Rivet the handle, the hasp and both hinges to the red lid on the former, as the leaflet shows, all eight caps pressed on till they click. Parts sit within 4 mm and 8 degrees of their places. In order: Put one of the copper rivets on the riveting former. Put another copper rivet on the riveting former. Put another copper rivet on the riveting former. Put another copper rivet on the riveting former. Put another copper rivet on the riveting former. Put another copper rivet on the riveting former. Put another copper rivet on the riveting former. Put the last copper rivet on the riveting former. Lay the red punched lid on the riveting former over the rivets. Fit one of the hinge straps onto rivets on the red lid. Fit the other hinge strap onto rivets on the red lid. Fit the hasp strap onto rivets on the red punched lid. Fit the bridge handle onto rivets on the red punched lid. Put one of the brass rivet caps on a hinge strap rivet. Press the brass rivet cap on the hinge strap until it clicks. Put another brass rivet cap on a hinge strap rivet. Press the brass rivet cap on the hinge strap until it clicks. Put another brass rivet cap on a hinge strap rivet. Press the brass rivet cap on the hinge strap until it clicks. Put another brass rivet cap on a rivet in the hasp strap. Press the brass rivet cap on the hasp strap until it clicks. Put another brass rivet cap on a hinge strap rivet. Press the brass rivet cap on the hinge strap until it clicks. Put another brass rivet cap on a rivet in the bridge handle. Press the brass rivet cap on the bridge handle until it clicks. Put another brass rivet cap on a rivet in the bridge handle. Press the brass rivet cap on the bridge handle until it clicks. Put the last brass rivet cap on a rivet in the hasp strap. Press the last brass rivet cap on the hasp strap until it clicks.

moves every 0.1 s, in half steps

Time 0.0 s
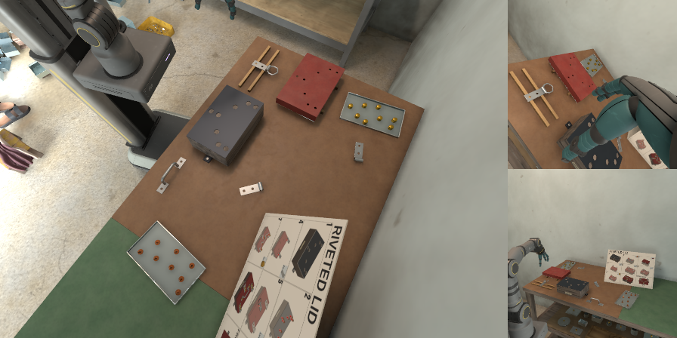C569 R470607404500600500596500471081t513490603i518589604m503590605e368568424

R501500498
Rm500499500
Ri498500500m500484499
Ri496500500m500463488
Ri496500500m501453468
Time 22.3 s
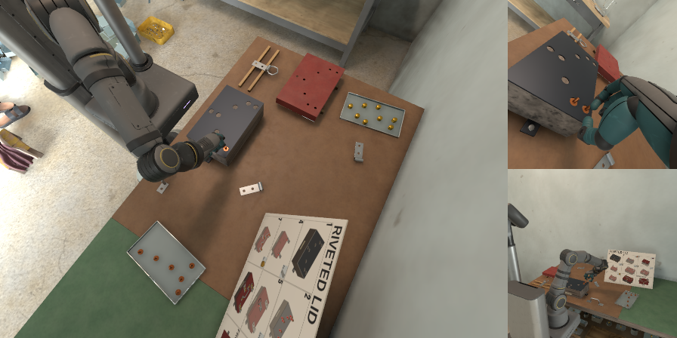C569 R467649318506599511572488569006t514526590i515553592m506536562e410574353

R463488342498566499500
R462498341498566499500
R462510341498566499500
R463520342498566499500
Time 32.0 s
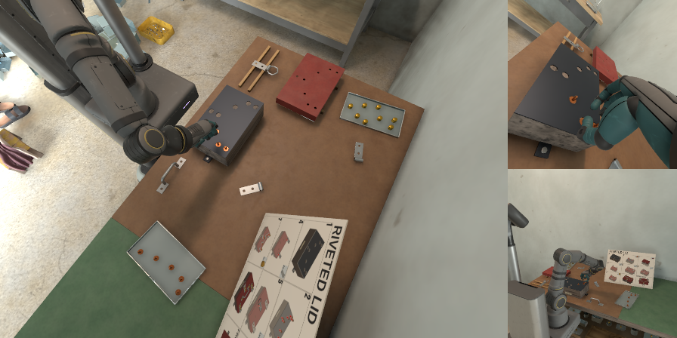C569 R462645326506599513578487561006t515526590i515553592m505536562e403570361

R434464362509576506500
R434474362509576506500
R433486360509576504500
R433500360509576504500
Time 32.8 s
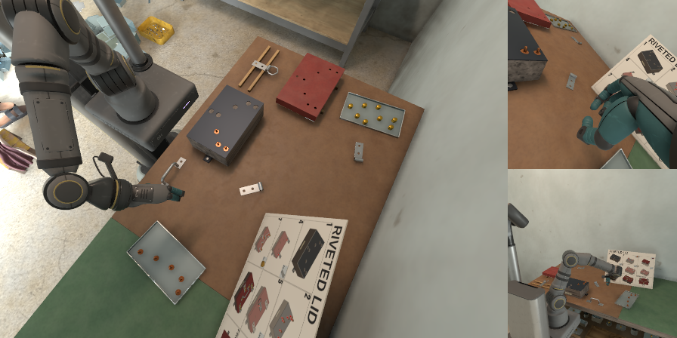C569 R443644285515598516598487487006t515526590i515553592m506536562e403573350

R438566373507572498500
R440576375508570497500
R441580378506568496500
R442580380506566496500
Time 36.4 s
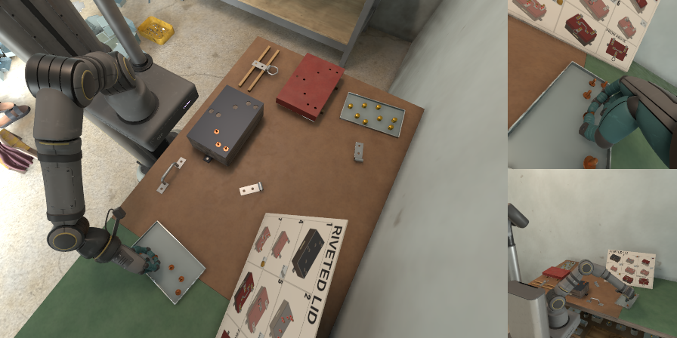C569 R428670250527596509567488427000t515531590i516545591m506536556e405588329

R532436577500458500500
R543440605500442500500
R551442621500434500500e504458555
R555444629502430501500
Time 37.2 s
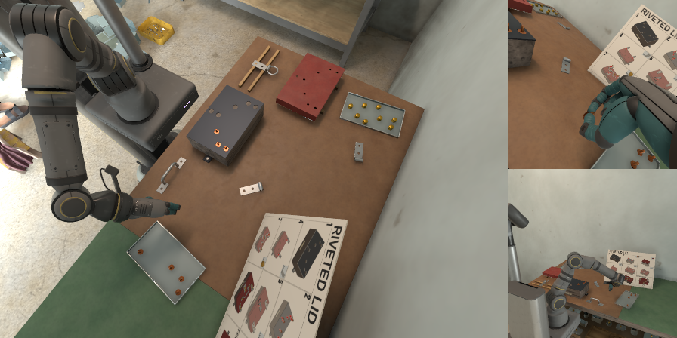C569 R440654283517596522596488476000t514531590i516545591m506537556e405576345

R557462639503426499500
R558468641503426499500
R558474641502424501500
R560482642502424501500
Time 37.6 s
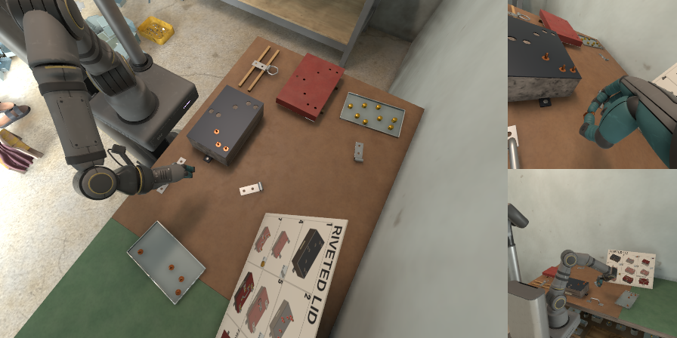C569 R449648306507596527598488518000t514531590i516545591m506537556e404573353

R560488642502424501500
R560496642502424501500
R559500644502424501500
R559504644502424501500
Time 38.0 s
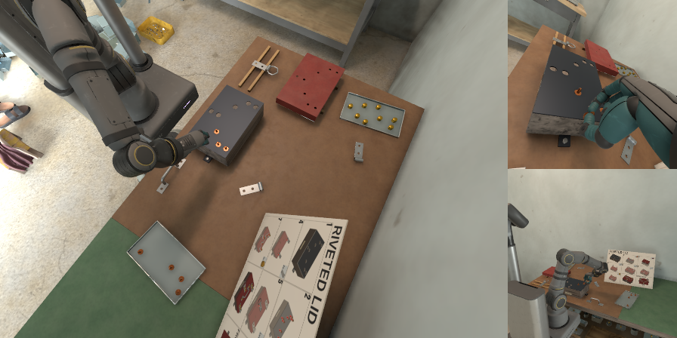C569 R458647327495596528584489553000t514531590i516545591m506537556e405571358

R559508644502424501500
R558510641500426500500
R555512633500430500500
R543524605501444498500
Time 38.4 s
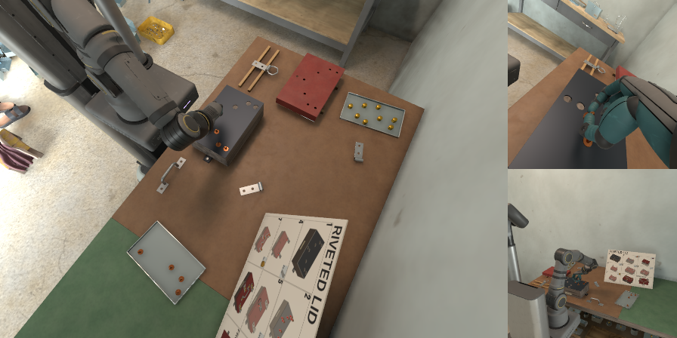C569 R466649348485596524558489581000t514531590i516545591m506537556e408571361

R529534574503462499500
R516534541503478499500
R508526518
hold
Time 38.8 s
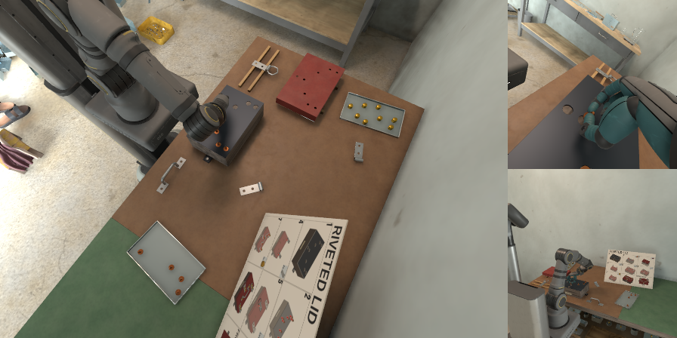C569 R468653355482596522547488587000t514531590i516545591m506537556e412573360

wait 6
R499500497
hold
hold
R496502499496500500500
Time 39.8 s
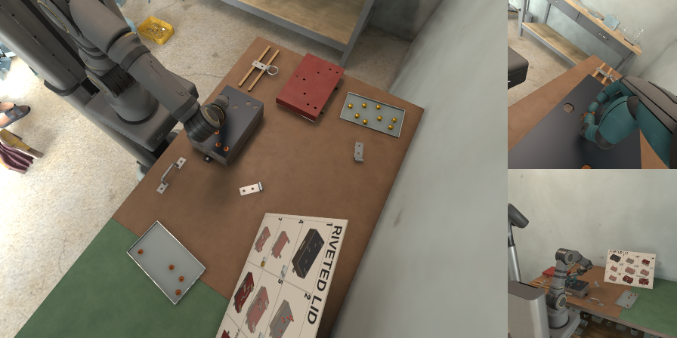C569 R468654355482596522547488588000t514531590i516545591m506537556e413573360

R494502500493500502500
R494504500t502503499
R494504498496500500500
R496506499
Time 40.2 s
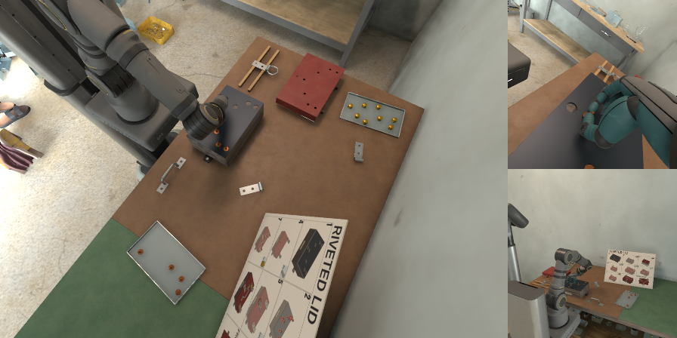C569 R467655355482596520547491588000t515531590i516545591m506537556e412572361

R499508497t500502499i500498499
Rt500501500i500499500
R501506498t499499500i500501500
Rt500498500i500501500
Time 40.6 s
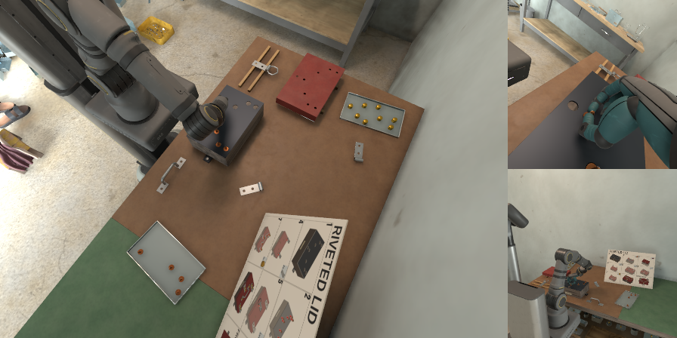C569 R467656355482597519547491588000t515530590i516546592m506537556e412572360

Rt500498500i500502500
Rt500497500i500503500
Rt500495501i500504500
hold
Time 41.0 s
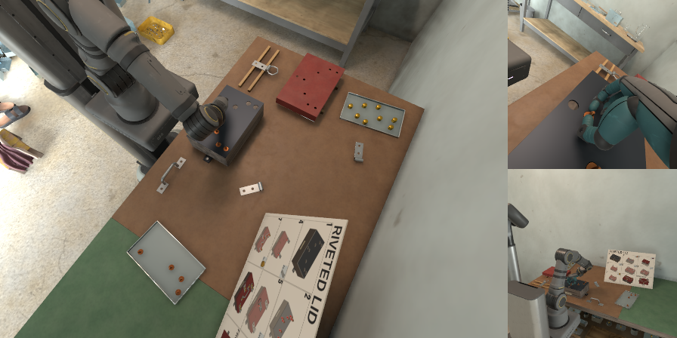C569 R467656355482597519547491588003t515528590i516549592m506537556e412572360

Rt500495501
hold
Rt499497500
R500500500
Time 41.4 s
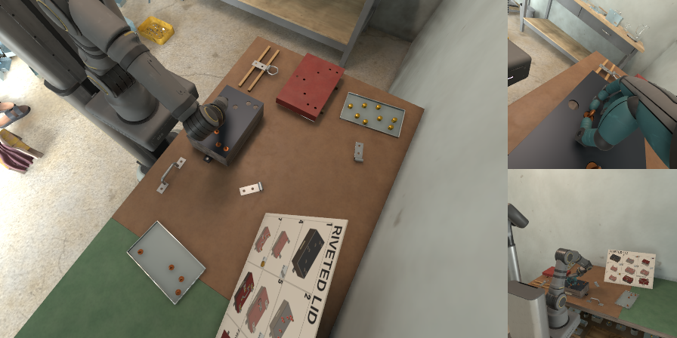C569 R467656355482597519547491588008t515523590i516551592m506537556e412572360

Rt499502500i499502500m500500503
R499488497t500503500m500499504
R497466490500502500500m500499504
R491448468498510499500m500500503
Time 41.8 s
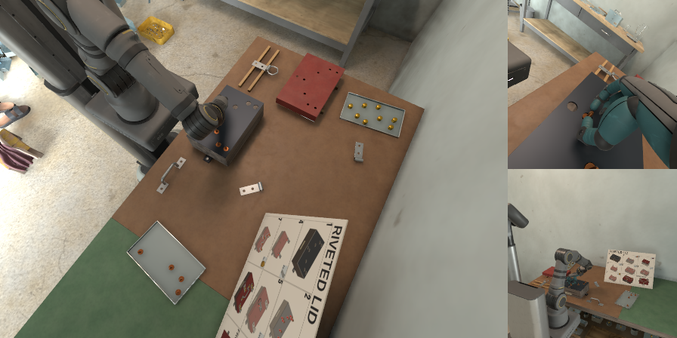C569 R467655355482597519547491588007t515525590i515553592m506536560e412572361

R480442430497524497500
R469446393495538496500m500500502
R462452367496548494500
R458458357496552494500
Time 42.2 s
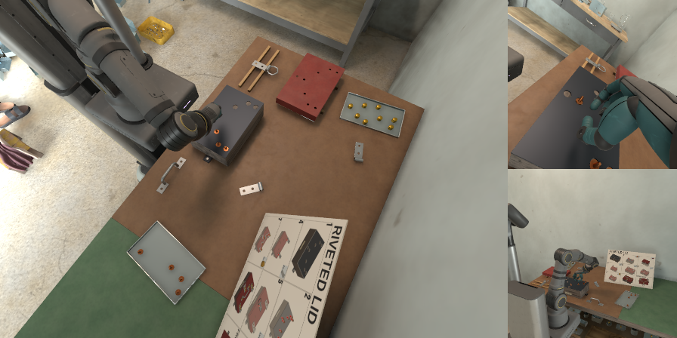C569 R463646340488597520562492578006t515526590i515553592m506536562e408571361

R457460352494554493500
R456466349494554493500
R455474347494554493500
R455484347494554493500
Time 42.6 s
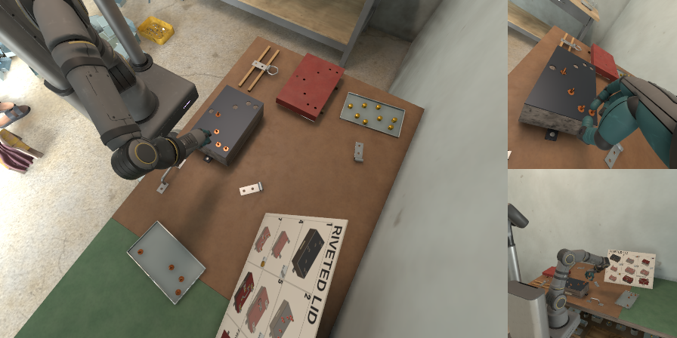C569 R458641318497598520581491558006t515526590i515553592m506536562e406572357

R455494347494554493500
R454506349493554495500
R456518349493554497500
R455530351493554497500
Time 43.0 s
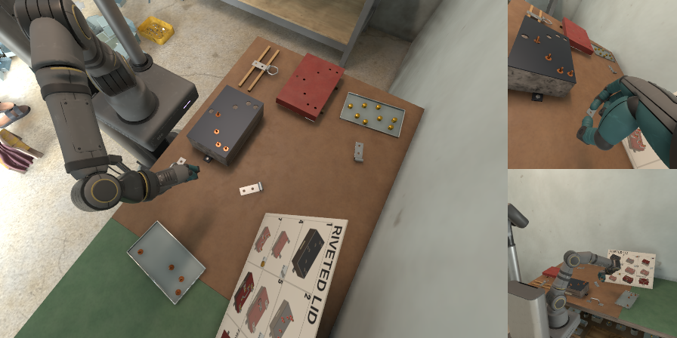C569 R452642295505599517593490534006t515526590i515553592m506536562e407575349

R459542353490554498500
R460552355490552498500e511544433
R461562360490552498500
R462568362490550498500
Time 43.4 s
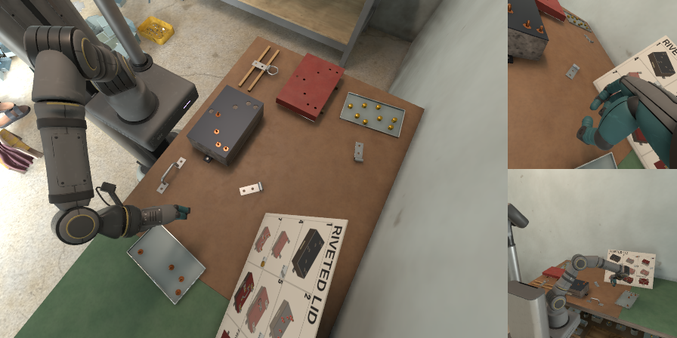C569 R447648276509599511599490512006t515526590i515553592m506536562e408581338

R462572362490550498500
R463574365492550499500
R464574368492548499500
R469572382492544499500
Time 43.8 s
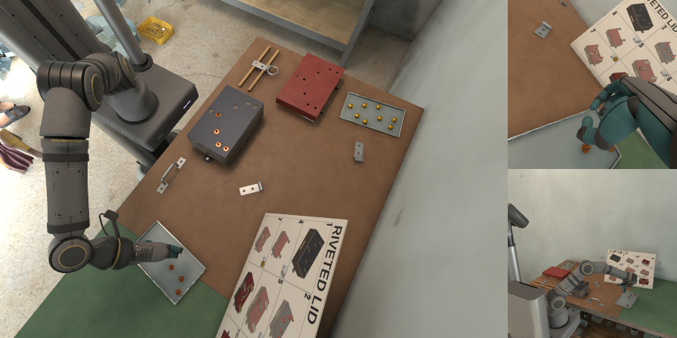C569 R441660253512599505598489484006t515526590i515553592m506536562e408591328

R476568409492534499500
R486558438494524498500
hold
R500520485
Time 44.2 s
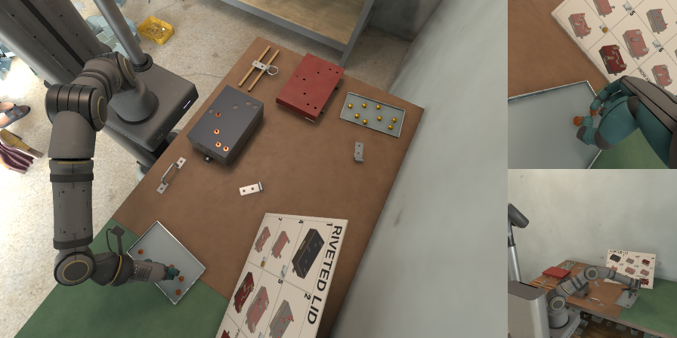C569 R438668243513599501595488472006t515526590i515553592m506536562e407599321

hold
hold
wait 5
R501500503
hold
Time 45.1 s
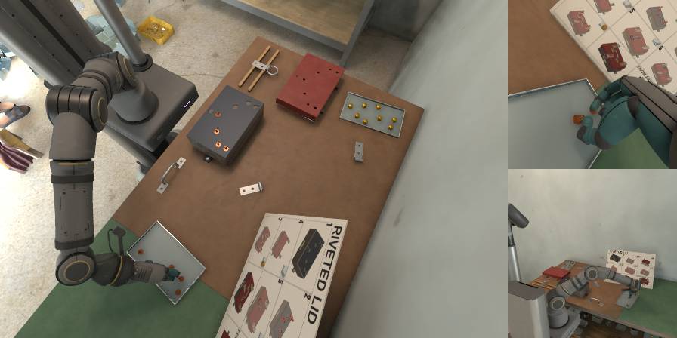C569 R438669243513599500595488471006t515526590i515553592m506536562e407599321

hold
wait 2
R500508500499500502500
R500516500
R502522501
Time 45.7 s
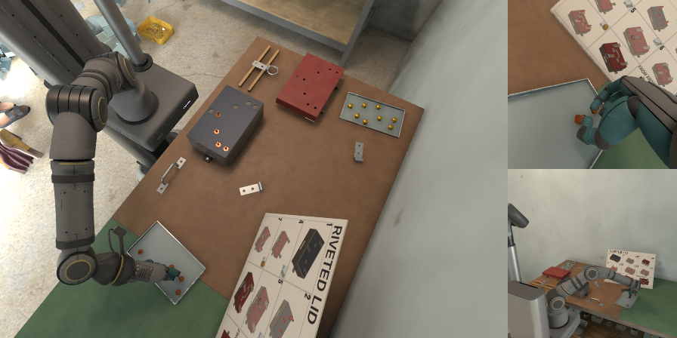C569 R438669243512599500595488471006t515526590i515553592m506536562e407599321

R502524501t500502500i500497500
R502518501t500504500i501495500
R500512500
Rt500503500i501495500
